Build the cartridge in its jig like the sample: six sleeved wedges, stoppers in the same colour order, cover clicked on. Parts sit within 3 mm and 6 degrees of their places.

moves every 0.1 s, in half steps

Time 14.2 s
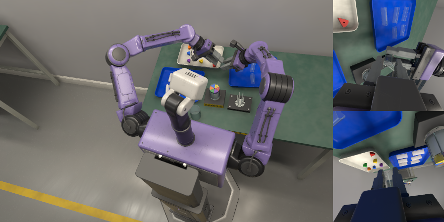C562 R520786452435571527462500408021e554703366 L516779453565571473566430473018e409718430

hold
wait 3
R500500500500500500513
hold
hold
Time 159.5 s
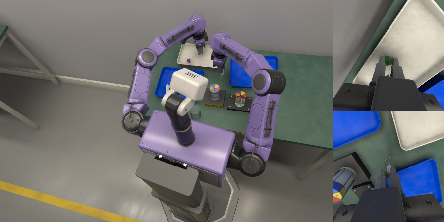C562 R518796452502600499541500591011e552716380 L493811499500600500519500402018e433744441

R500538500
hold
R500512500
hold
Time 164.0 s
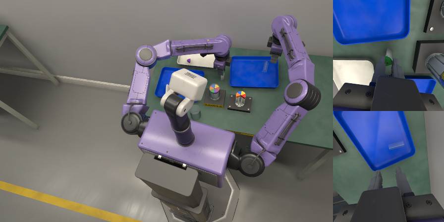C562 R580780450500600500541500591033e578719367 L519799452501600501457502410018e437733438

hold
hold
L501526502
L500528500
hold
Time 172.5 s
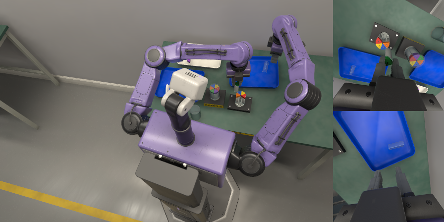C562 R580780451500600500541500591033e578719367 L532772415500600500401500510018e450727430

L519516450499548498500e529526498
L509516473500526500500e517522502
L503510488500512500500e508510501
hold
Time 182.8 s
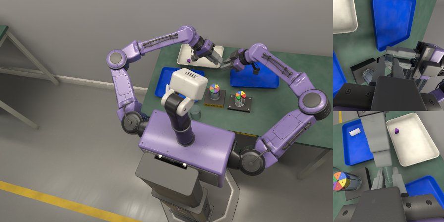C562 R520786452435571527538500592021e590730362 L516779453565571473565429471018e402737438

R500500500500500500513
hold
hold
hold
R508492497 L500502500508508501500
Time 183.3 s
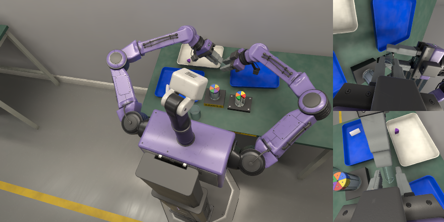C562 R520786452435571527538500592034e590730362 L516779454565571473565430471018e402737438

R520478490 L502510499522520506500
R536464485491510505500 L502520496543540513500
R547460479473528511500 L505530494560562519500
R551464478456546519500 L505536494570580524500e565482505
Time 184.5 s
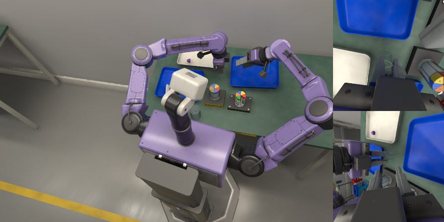C562 R540775444435570527574566507034e590718348 L518796452505600499474500403018e433734438

R527488489452552520500 L500552500507528512500
R519492492467536513500 L500538500
R509496495482518506500
L500508500
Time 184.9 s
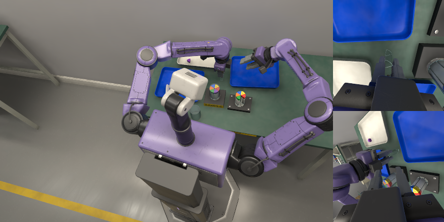C562 R543773442435571527566571474034e588715346 L518803452500600501462501407018e436737439

hold
hold
hold
L500500500500500500511
hold
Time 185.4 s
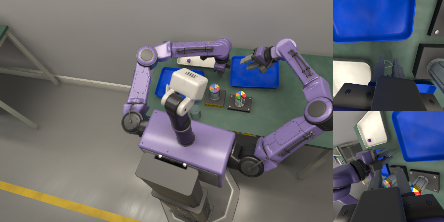C562 R544773442435571527565571473034e588715346 L518803452500600501462501407030e436737439

hold
hold
L494484499500502500500
L485458497500506500500
L455450494500522500500e450482504
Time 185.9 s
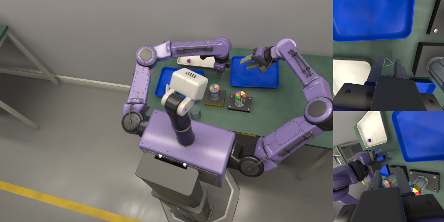C562 R544773442435571527565571473034e588715346 L517801452500600501461501408029e435736439

L411468490500544500500e407496511
L373494490498562501500e371516514
L353508490498572501500e354530507
L346514488498576501500
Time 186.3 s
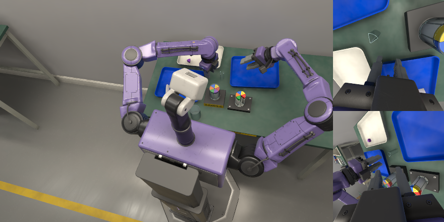C562 R544773442435571527565571473034e588715346 L503797450500600502440501420029e417737440

L347514485498576501500
L347516485498576501500
L347514485498576501500e354546452
L347516485498576501500e361552438
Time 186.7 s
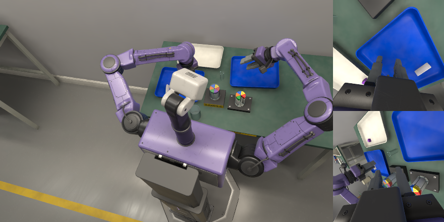C562 R544773442435571527565571473034e588715346 L474800448501600501409502459029e391743436

L347518485498576504500e366554425
L362524488500570503500
L389534490500556503500
L425532492500538503500
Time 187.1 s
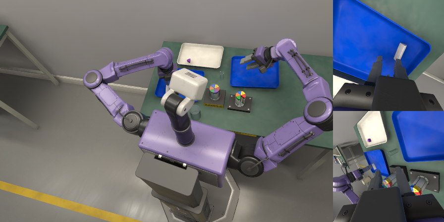C562 R543773442435571527565571473034e588715346 L451803446501600501400501498029e370752423

L461524495
L486510498498508501500
hold
hold
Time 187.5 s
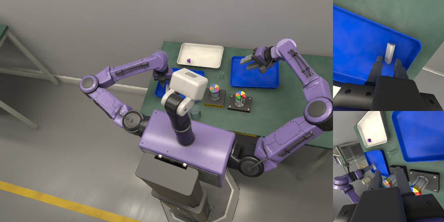C562 R544773442435571527565571473034e588715346 L446806445500600500400500507029e366754419

hold
L498516501
L498532501
L498540501
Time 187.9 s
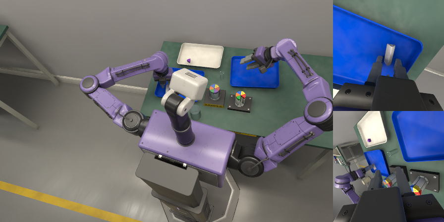C562 R544773442435571527565571473034e588715346 L446810446500600500400500507029e366754419

L500536500
L500524500
hold
hold
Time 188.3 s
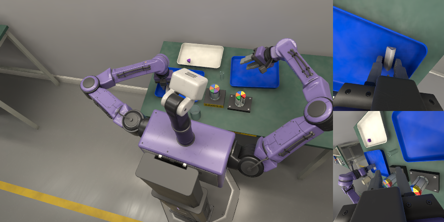C562 R544773442435571527565571473034e588715346 L446813446500600500400500507029e366755419

hold
hold
L500500500500500500482
hold
hold
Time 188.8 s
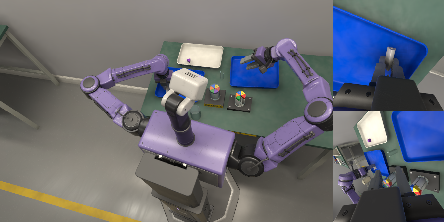C562 R544773442435571527565571473034e588715346 L446813446500600500400500507018e366755419

hold
hold
hold
hold
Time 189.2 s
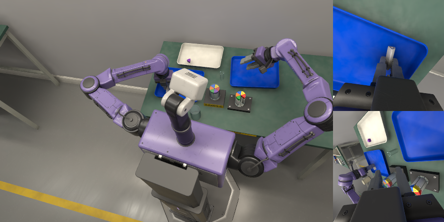C562 R544773442435571527565571473034e588715346 L446813446501600500400501507015e366755419

L500476500
L506448501499496498500
L536426505495482491500
L572426508490464480500
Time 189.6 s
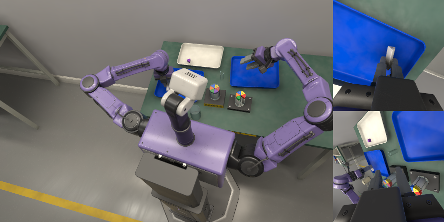C562 R543773442435571527565571473034e588715346 L449805446503600499400503501014e367754420

L604440510482448473500
L623456511478440469500e554482547
L631464512473436468500e557490547
L633468511469434466500
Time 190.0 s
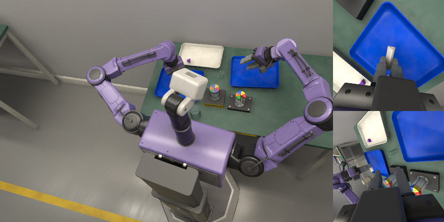C562 R544773442435571527565571473034e588715346 L469797448522597490407517466014e376750428

L634468513464436467500
L632468514463436468500
L633468515460438471500
R496498501 L632468514456440473500e564504534
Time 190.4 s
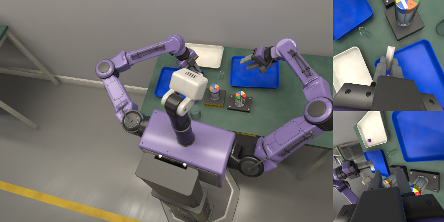C562 R544773442435571527565571473034e588715346 L491791450543588481430520431014e386748434

R479496509 L632468514452444474500e569510533
R453494518 L627468513450446475500e565512528
R425496530498500501500 L609470514456454479500e561510523
R405500538 L587478511464464483500
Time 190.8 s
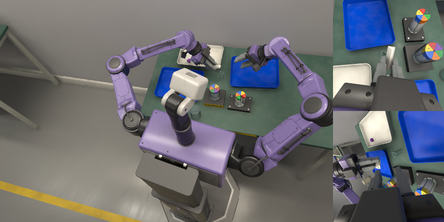C562 R535772446434571527565571473034e586714349 L512786452561575474455505411014e398749440

R407514537 L553486507476478488500
R422532530 L525494503
R444540523
R459538516
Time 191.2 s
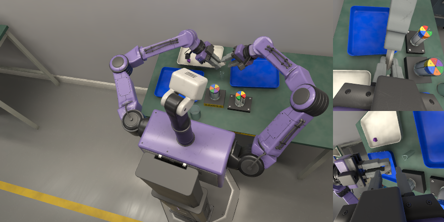C562 R523777451434571526565571472034e580713358 L517785453565571472462499408014e402750441

R477524510
R488512504
hold
hold
hold
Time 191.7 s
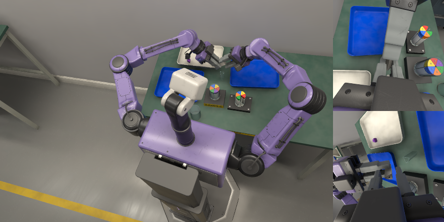C562 R520780452434570527565571473034e579714361 L517785453565571473462499408014e402750441

R500500500499500498478
hold
hold
hold
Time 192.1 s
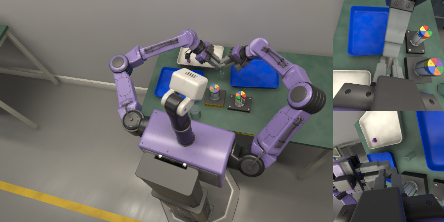C562 R520780452435571526565570472016e578714361 L517785453565571473462499408015e402750441

hold
hold
R499500498500500500493 L502500499501500502514
hold
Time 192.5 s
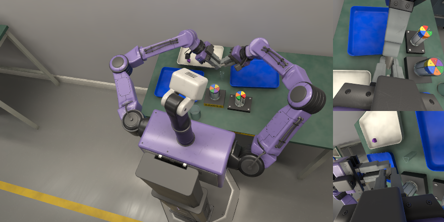C562 R520780452435571526565570472013e578714361 L517785453565571473462500408029e402750441

hold
L500500500500500500500
R500500500505494494496 L489490506
R498504501511482481500 L471474512502502499500
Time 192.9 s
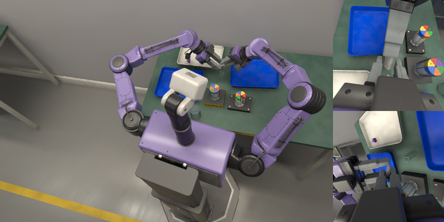C562 R520780451435571526566570473011e578713361 L517785453565571473462500408029e402750441

R494508502517464464500 L450472526514512505500
R491510502523444444500 L432490543534532511500
R490512503524428433500 L422516556552550518500
R492514503522418427500 L419536563560564525500e503498500
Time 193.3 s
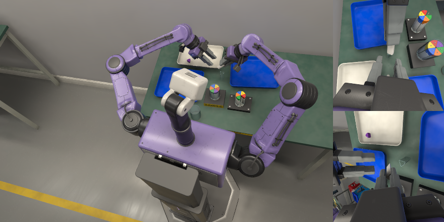C562 R519781452450584519586551502011e570710365 L507782459558578476448512415029e398748439

R492514503516412429500 L422546566560572529500
R494512502510408431500 L422550566557576531500
R494510502502408438500e427508546 L422550566553580532500
R494510502495408441500e430518547 L422550566547582534500
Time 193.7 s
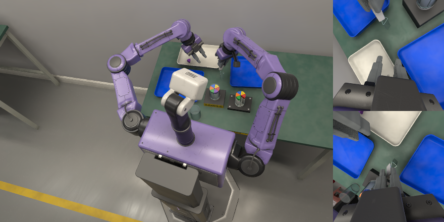C562 R518784452480598507584513552011e557709372 L493790470535593485416524451029e400748440

R494510502488412446500 L422550566542584538500
R494512502483416452500 L423550564536586540500
R496518501482430461500 L432550556528576536500e518514507
R496530501486452475500 L448550543519558531500e511522504
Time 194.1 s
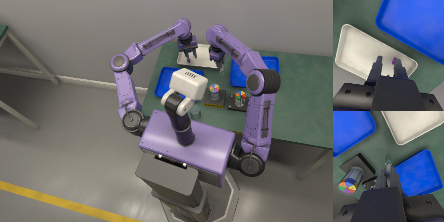C562 R517786453509600496550499586011e546713380 L480798481509599496400509501029e403749441

R497532500492474486500 L465544527510538520500
R500524500 L484528512506520511500
hold
L500502500
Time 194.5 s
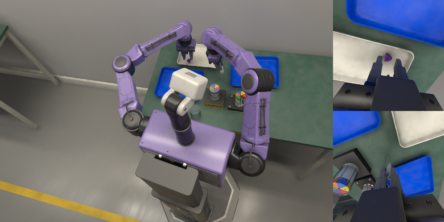C562 R517790453516599494540500592011e543716382 L476804485500600500402500518029e404752442

hold
hold
R500502500499500498500 L498516501
R502504499500502497500 L498530501
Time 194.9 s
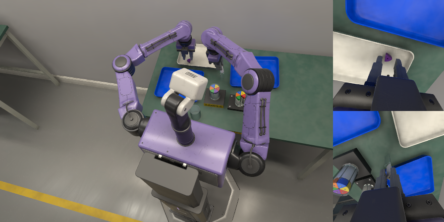C562 R517790453516599494540500592011e543716382 L476805485500600500402500518029e404752442

R499506498499502496500 L498540501
R500506500 L500536500
R498504501 L500524500
R500504503501500502500
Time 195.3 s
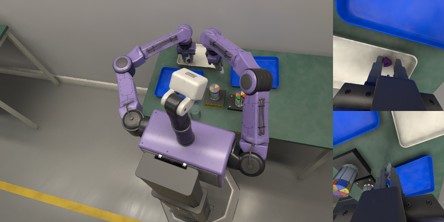C562 R517791453518598493541499591011e542716383 L476810485500600500402500518029e404754442

R502506499503500508500
R503508498505500514500
L502500499
L502500499
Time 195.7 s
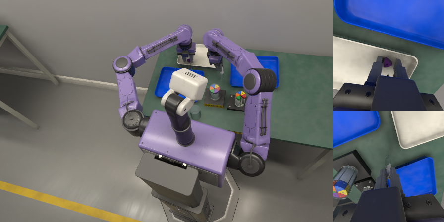C562 R517792453512599495541499591011e545716382 L476811485500600500402500518029e404754442

hold
R500500500
hold
hold
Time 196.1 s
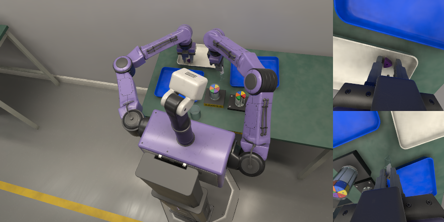C562 R517792453512599496541499591011e545716382 L476811485500600500402500518029e404754442

hold
hold
R503504498506500511500 L500500500500500500480
R506508495509500518500
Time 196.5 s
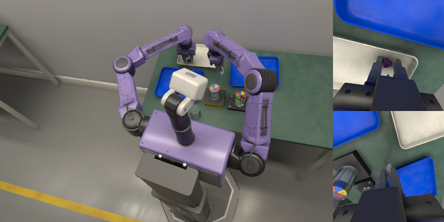C562 R517792453511599496541499591011e546716381 L476811485500600500402500518019e404754442

R509520495508500519500
R508530497504500512500
R502538499502500506500
R498540501
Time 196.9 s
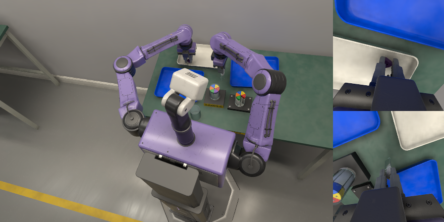C562 R519796452502600500541499591011e552716380 L476811485500600500402500518018e404754442

R498528501
R500514500
hold
hold
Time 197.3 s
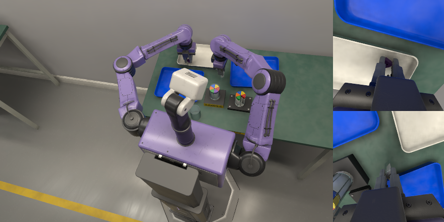C562 R518800452502600500541499591011e552717381 L476811485500600500402500518018e404754442

hold
R500500500500500500522
hold
hold
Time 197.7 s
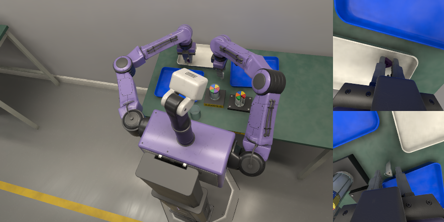C562 R518800452502600500541499591033e552717381 L476811485500600500402500518018e404754442

hold
R500490500 L500482500500498500500
R502472499 L502450499500496500500
R517454492e517484482 L511430491501474502500e510464500
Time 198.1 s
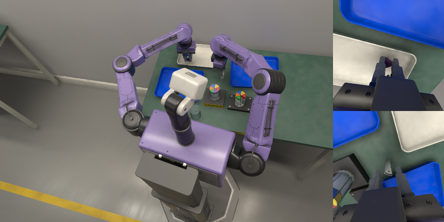C562 R518798452502600500541499591033e552717381 L476807485500600500401500516018e404753442

R542442480e535476467 L527430479501438504500e523454500
R572442469 L543448467501404507500e538450501
R596450461 L553466461502382509500e550446499
R607458458 L557478459503374508500e553444497
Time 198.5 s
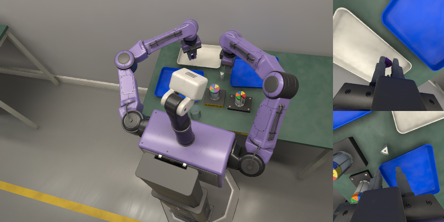C562 R528789448502600501541499591033e560712374 L482799480497600500404497472018e409745442

R610462453498500501500 L557484459505370509500e558446493
R610462453 L557484459506368508500e560444489
R610464453 L557486459507368509500e565446485
R611464454 L558486457509370508500e567446481
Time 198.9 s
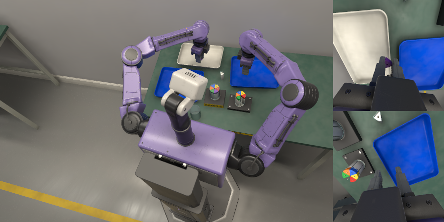C562 R549782439501600500541499591033e572709362 L493796472492600499459496409018e419735440

R611464454 L557486459512370509500e570446476
R611462454500500500500 L557486459512370509500e571446470
R611462454 L555484457515370509500e574448465
R610462455 L558484457516370511500e577452458
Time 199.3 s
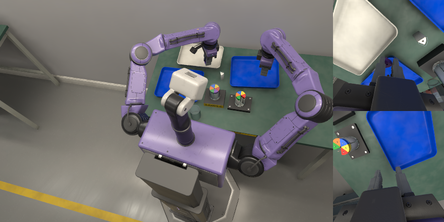C562 R568776432500600501541499591033e581709350 L503793465487599498534503406018e432726435

R608464457 L558486457517370509500e580458456
R596468461 L557486459519370508500e579462451
R578476467498500501500 L555486460520374510500e576468448
R551482478 L553488461520378510500e576476448
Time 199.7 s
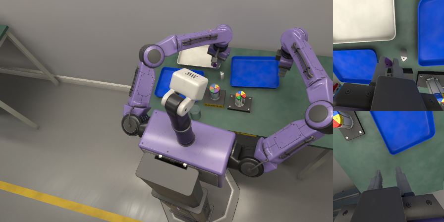C562 R584771425500600501541500591033e587711342 L512791458483598498588514455018e445719427

R527490489 L552494462520384510500e572486449
L542508470518404507500
R502500499 L530530480514432505500
L516536488508462501500
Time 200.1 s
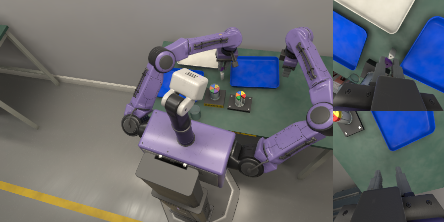C562 R586770424500600500541500591033e588712340 L519792453480598497598520504018e456718420

L506528495
hold
L500504500500498500500
hold
hold
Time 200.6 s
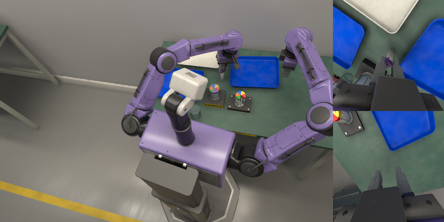C562 R586770424500600500541500591033e588712340 L520796453480598497597520512018e458719420

L497504500498504501500
L497510500498508504500
L498512501498508504500
L501510502
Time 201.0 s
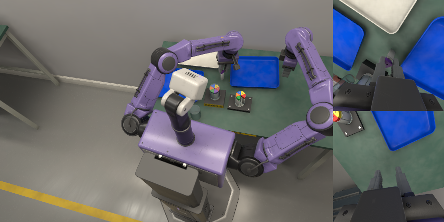C562 R586770424500600500541500591033e588712340 L520797453478598497597522509018e458720420

L503508500500502500500
L503504500500500497500
L503504500502500486500
L500506500502500473500
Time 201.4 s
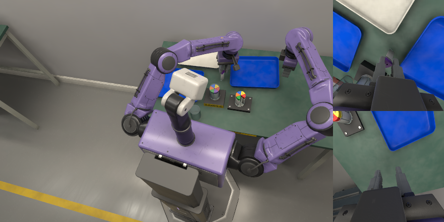C562 R586770424500600500541500591033e588712340 L520798453482598498598518509018e458720420

L497508500503500468500
L497508500503500468500
L499514498501500479500
L500520500
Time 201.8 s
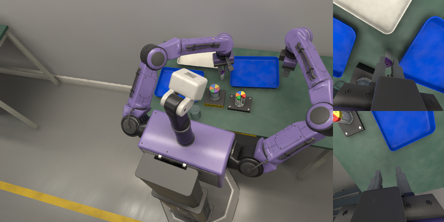C562 R586770424500600500541500591033e588712340 L520799453499600499600501509018e449715422

L502520499
hold
L502518499
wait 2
L503488498e492500503
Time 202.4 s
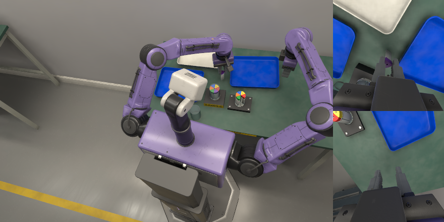C562 R586770424500600500541500591033e588712340 L520799453499600500600501509018e448715422

L505458491497504500500
L517416467499508498500
L528386438500516500500
L537376411501520502500
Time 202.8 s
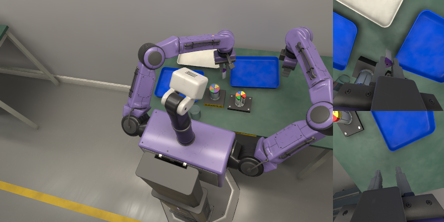C562 R586770424500600500541500591033e588712340 L521791450500600499600500506018e447711419

L543380398501522502500e511460449
L548400389500526500500
L554424380500528500500
L556462370500530500500
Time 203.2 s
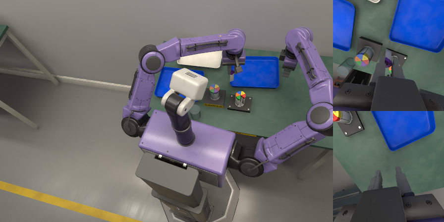C562 R586770424500600500541500591033e588712340 L530770430499600500599501490018e450705410

L556498370500530500500
L545526392498526501500
L532538424497518500500
L518530461
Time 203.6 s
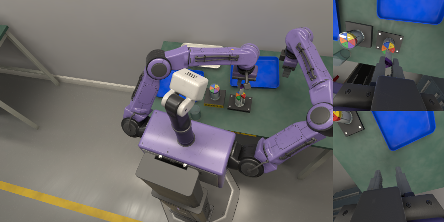C562 R586770424500600500541500591033e588712340 L538771412499600501597501476018e456704403

L506516485499504498500
hold
hold
L500500500
